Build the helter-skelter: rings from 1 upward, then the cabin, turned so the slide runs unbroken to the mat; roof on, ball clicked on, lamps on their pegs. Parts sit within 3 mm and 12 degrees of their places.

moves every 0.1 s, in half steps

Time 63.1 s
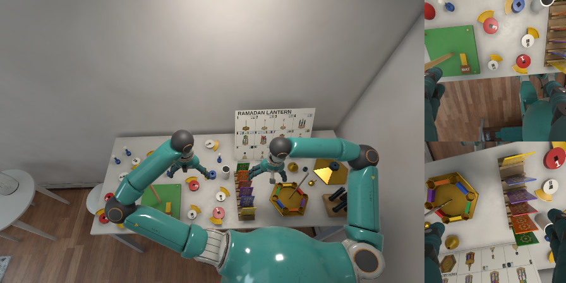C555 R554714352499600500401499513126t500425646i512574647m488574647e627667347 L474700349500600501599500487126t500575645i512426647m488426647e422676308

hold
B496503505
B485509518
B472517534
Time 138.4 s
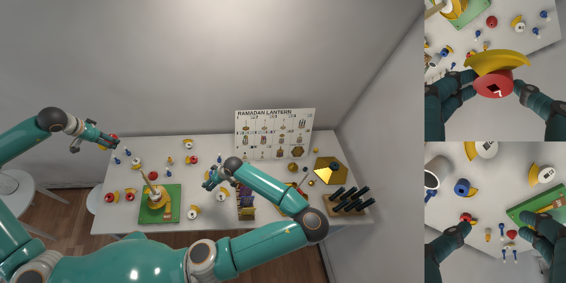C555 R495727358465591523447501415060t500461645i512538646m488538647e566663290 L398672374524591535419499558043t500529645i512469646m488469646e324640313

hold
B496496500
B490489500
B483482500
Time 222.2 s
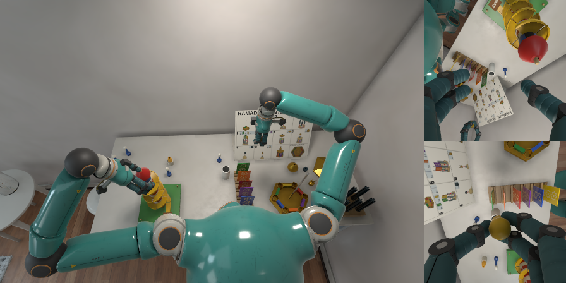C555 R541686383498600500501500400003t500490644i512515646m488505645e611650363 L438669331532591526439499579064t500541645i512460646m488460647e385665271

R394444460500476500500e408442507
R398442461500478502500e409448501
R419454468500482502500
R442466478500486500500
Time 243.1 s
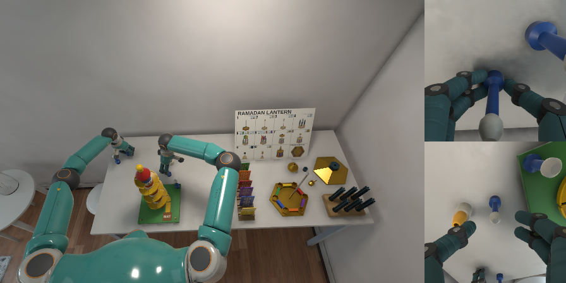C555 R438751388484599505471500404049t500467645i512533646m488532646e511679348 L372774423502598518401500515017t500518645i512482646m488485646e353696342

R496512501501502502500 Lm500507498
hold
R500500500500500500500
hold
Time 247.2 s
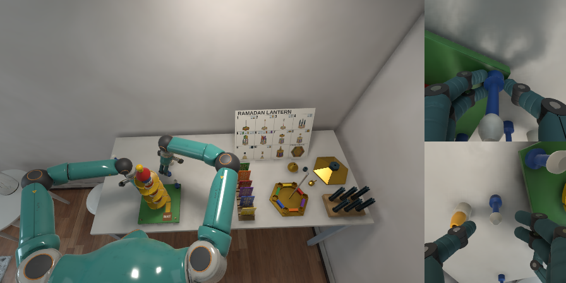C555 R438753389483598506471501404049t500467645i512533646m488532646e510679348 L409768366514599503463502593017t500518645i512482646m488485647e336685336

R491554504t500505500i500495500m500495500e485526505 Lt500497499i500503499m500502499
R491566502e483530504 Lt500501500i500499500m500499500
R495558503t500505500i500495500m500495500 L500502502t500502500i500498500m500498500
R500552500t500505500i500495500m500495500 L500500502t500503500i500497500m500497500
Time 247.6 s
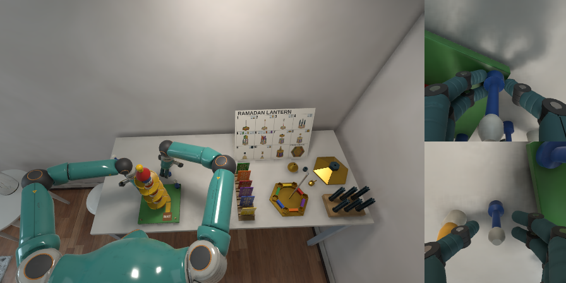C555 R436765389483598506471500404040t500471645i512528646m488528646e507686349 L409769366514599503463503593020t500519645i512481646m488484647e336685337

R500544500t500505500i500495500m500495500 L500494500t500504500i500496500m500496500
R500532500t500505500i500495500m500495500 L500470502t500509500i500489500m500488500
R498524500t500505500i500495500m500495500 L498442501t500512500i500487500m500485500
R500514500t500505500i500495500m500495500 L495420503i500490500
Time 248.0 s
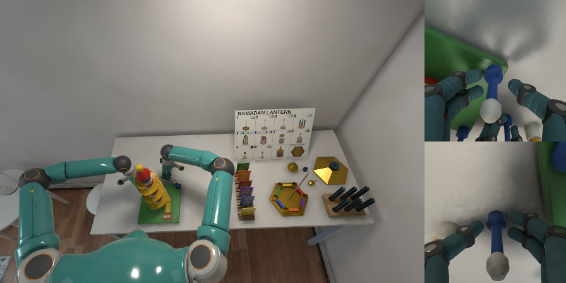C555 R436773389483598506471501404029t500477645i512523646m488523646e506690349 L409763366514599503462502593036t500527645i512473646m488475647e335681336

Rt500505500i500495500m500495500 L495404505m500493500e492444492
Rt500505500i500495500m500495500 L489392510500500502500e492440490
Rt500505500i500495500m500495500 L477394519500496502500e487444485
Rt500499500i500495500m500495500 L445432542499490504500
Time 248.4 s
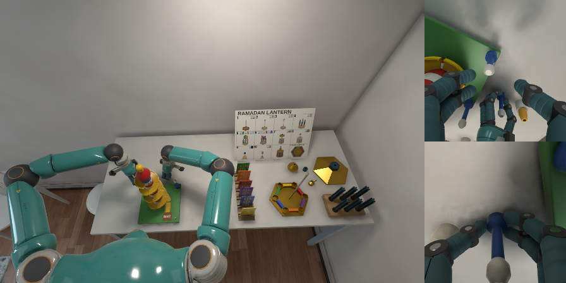C555 R436773389483598506471501404020t500481646i512519647m488518647e506691349 L406741369513599504461501592048t500533645i512468646m488468647e332669333

Rt500503499i500498499m500498499 L412476567497484505500
Rt500507497i500497498m500497498 L393510579496480507500
Rt500511496i500496498m500496498 L387522584498478508500
Ri500495498 L388526582498478508500
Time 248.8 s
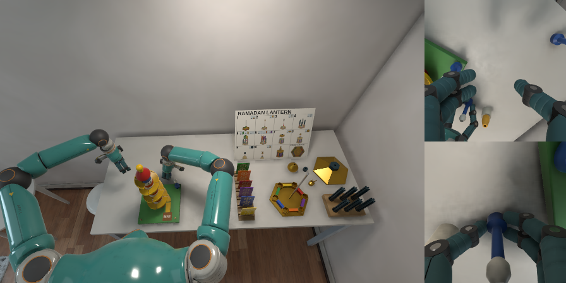C555 R436774389483598506471501404018t500482645i512518646m488517646e506691349 L384740385508600503449501586048t500533645i512468646m488468647e328670331

Ri500494498m500494498 L392526583498478508500
Ri500493498 L396532582498478508500
L405540578498480508500
L439550559499486506500
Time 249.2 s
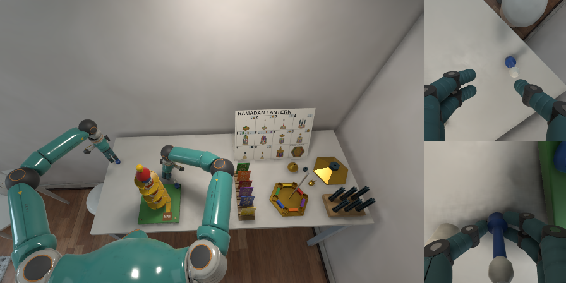C555 R436773389483598506471501404018t500483645i512518646m488517646e506691349 L362747403502600501436500577048t500533645i512468646m488468647e332676334

L472552539
L493534519501498502500
L499512506
hold
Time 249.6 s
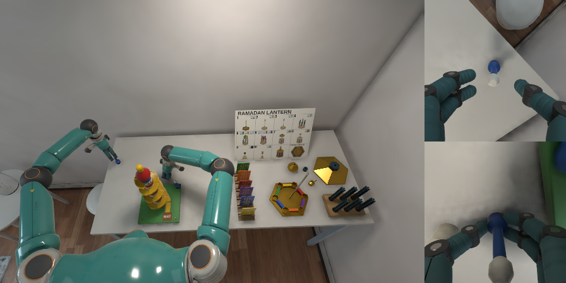C555 R436773389483598506471501404018t500483645i512518646m488517646e506691349 L358754408501600501434500575048t500533645i512468646m488468647e336682337

hold
R500470500
R500434500
R501404502e513442499
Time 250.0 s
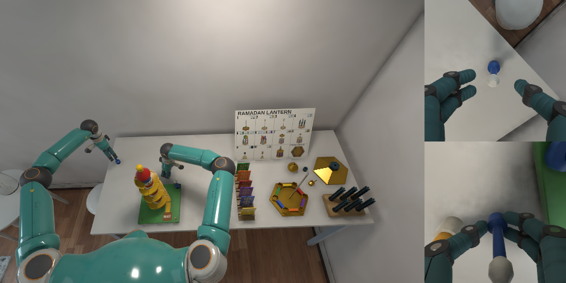C555 R436767389483598506471501404018t500483645i512518646m488517646e507687349 L358754408501600501434499575048t500533645i512468646m488468647e336682337

R510396502500496500500e517438496
R542406514500484500500e537448490
R577430521498470500500
R596454504498458500500
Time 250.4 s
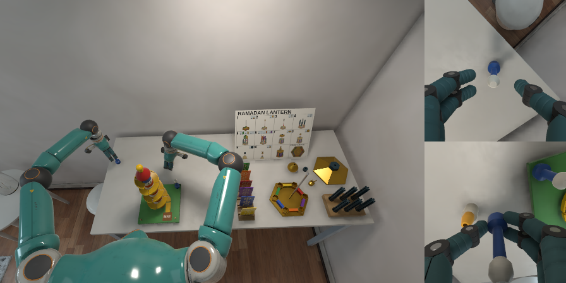C555 R445747392483598504482501402018t500483645i512518646m488517646e515677347 L358754408501600501434499575048t500533645i512468646m488468647e336682337

R592474475500454500500 L501496502
R562494429500458500500e576486465
R532502392500466500500e566484464
R509508375499474498500e551488469
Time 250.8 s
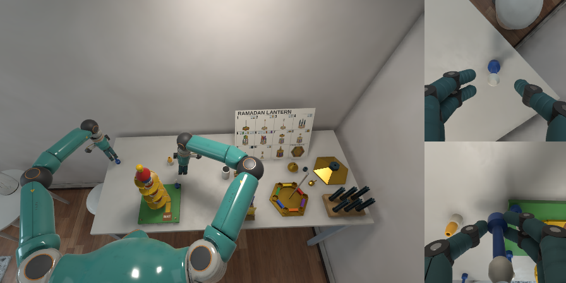C555 R459744378482598499512501401018t500483645i512518646m488517646e531674340 L358754408501600501434499575048t500533645i512468646m488468647e336682337

R498508372499480498500e537492476
R489510372498482500500e525494483
R487512372498482500500e519496488
R487508375500482500500e508498494
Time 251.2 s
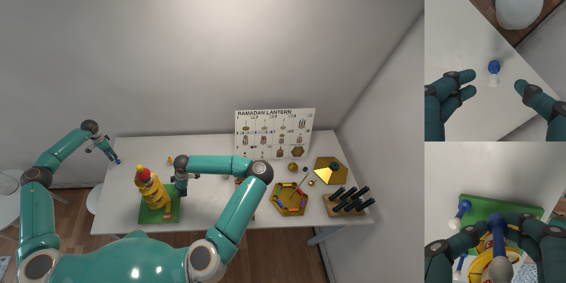C555 R457746350483599497527501404018t500483645i512518646m488517646e538672335 L358754408501600501434499575048t500533645i512468646m488468647e336682337

R484514377498484500500e497504503
R476536394498484500500e475524521
R470558419498486500500e462544532
R470560460498492501500e463548526
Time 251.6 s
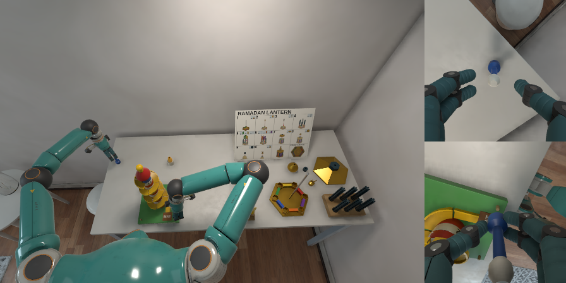C555 R452754328484599495538501407018t500483645i512518646m488517646e533677339 L358754408501600501434499575048t500533645i512468646m488468647e336682337

R474552496
R486532507
hold
R500500502
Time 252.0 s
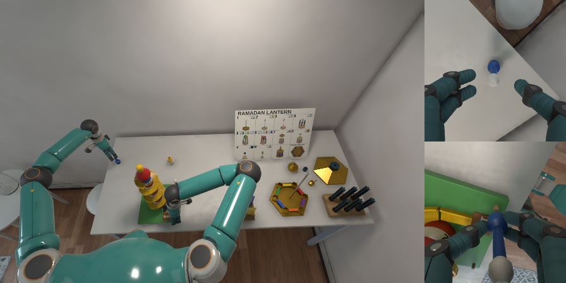C555 R449761327484598494539501408018t500483645i512518646m488517646e529683341 L358754408501600502434499575048t500533645i512468646m488468647e337682337

hold
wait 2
R500502500500500498500
R502506500
R504510501499500496500
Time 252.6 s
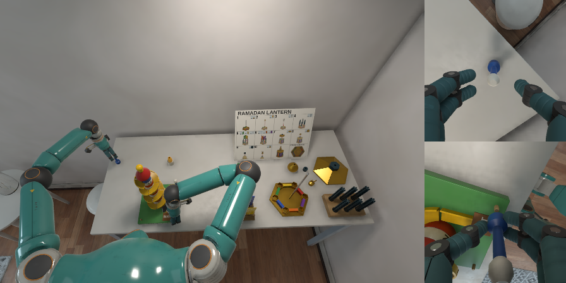C555 R449761327484599494539500408018t500483645i512518646m488517646e529683341 L358754408501600502434499575048t500533645i512468646m488468647e337682337

R506512501499500496500
R504512501499498496500
R502510500501500496500
R502510500501500496500t500507498
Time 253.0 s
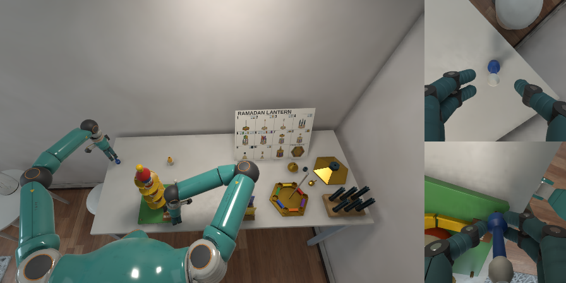C555 R450764328488599494539499408018t500483645i512518646m488517646e527684342 L358754408501600501434499575048t500533645i512468646m488468647e337682337

R502512500
R500512500
R500512500
R500512500
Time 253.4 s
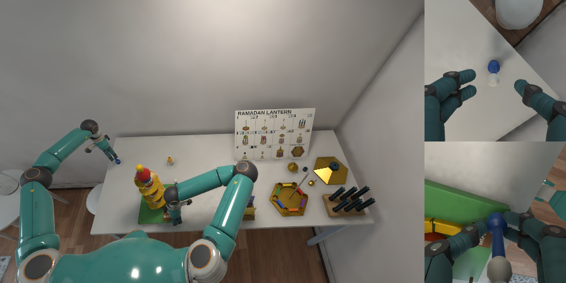C555 R450766328489599494539499408018t500483645i512518646m488517646e527686342 L358754408501600502434499575048t500533645i512468646m488468647e337682337

R500512500
R500510500
R500506500
R500504500
hold
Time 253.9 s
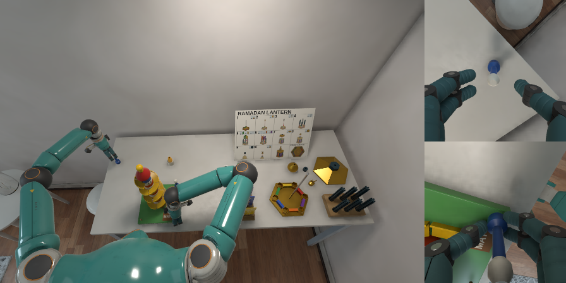C555 R450768328489599494539499408017t500483645i512518646m488517646e527687342 L358754408501600502434499575048t500533645i512468646m488468647e337682337

hold
R500500500
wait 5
R500502500t500504499i500496499m500497499 L503526503t500495500i500504500m500505500
Rt500501500i500499500m500499500 L507554506
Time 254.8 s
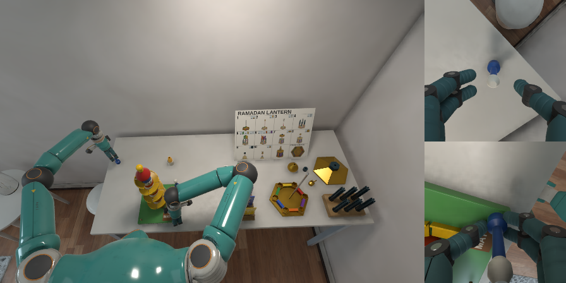C555 R450768328489599494539499408018t500483645i512518646m488517646e527687342 L359758409501600501434499575045t500531645i512469646m488470647e337683337

Rt500499500i500501500m500501500 L507566506t500495500i500504500m500505500
R500500500t500497500i500503500m500503500 L505560505t500495500i500504500m500505500
Rt500496500i500504500m500504500 L501552502t500495500i500504500m500505500
R500494500t500494500i500506500m500506500 L500544500t500495500i500504500m500505500
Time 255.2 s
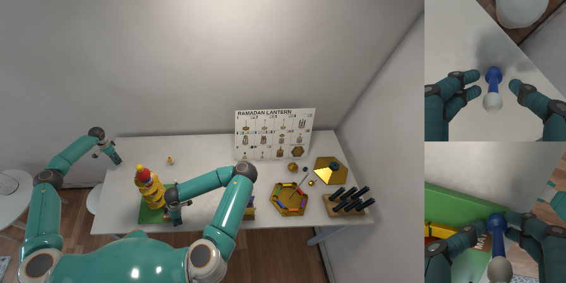C555 R450768328489599494539499408024t500479646i512521646m488520646e527687342 L360770409501600501434500575034t500525645i512474646m488475647e341690339

R500472498t500494500i500504500m500504500 L500532500t500495500i500504500m500505500
R502450499t500496500i500502500 L500524500t500495500i500504500m500505500
R502430499 L500514500t500495500i500504500m500505500
R505416497 Lt500495500i500504500m500505500
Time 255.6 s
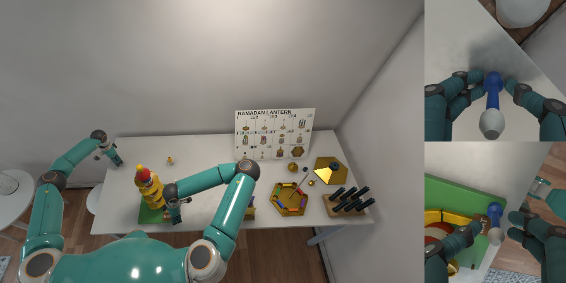C555 R450756327488599494539499408032t500475646i512524646m488523646e528681342 L360774409501600501434499575023t500520645i512478646m488481647e343694339

R505406497 Lt500495500i500504500m500505500
R509398498498502501500m500501501 Lt500498500i500504500m500502500
R526396504497510505500 Lt500501500i500504501m500499500
R547396511495518511500e585436428 Lt500497499i500501500m500502499
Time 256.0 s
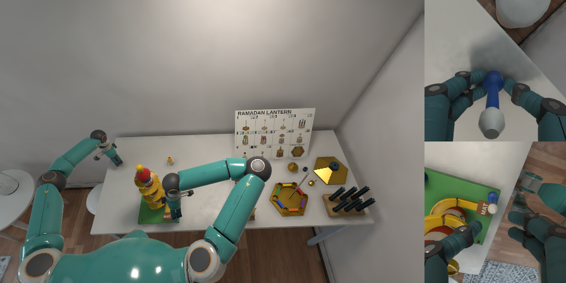C555 R454734328485599493534499406033t500474646i512524646m488524647e535667336 L360774409501600501434499575020t500519646i512481647m488482647e342694339

R568406518495528519500 Lt500493498i500502499m500505498
R583416524494536523500 Lt500492497i500503498m500506498
R588422527496538526500 Lt500494498m500505499
R582428526498536526500
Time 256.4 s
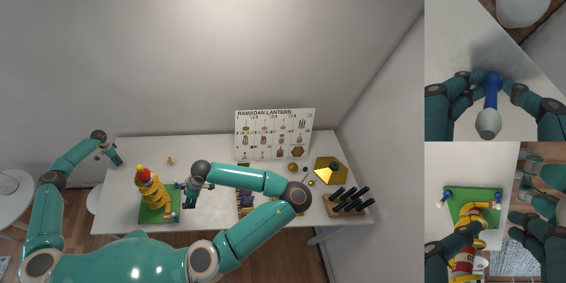C555 R472715333466594497509501400033t500474646i512524646m488524647e558659309 L360774409501600501434499575018t500516645i512480646m488483647e343694339

R565442520499528520500 L500500500t500495498m500506498
R548458515499520514500 Li500505499m500506498
R524478510498512508500 Lt500494498
R509494504500504502500
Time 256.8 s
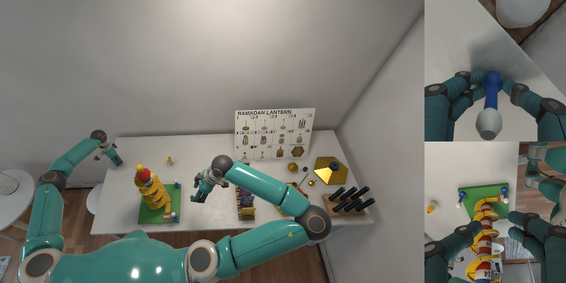C555 R480708335457590502496500400033t500474646i512524646m488524647e565657291 L360774409501600501434499575017t500516645i512481646m488483647e343694339

hold
R500500500 Li500505498
L500494500t500493498m500506498
L500466500
L500432500
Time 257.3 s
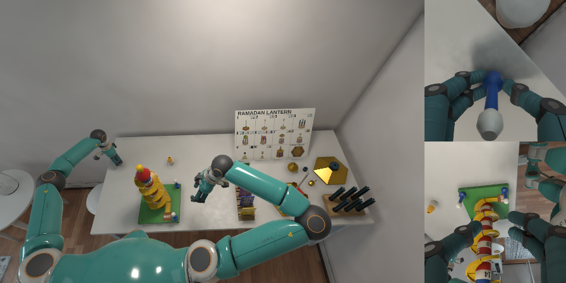C555 R480708335458591502496500400033t500474646i512524646m488524647e565657291 L360772409501600501434499575017t500516645i512481646m488483646e342692339

L503402497
L508394485500502500500
L523418456500506500500
L538450425498508500500t500492497i500506498m500507498
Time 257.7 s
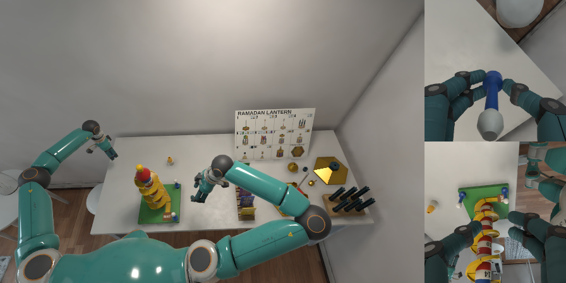C555 R480708335458591502497500400033t500474646i512524646m488524647e565657291 L362752405501600502435499576017t500516645i512481646m488483646e334679335

L550476403498510500500
L557490390498512500500
L561500381498514500500
L564504379498514500500e470480472
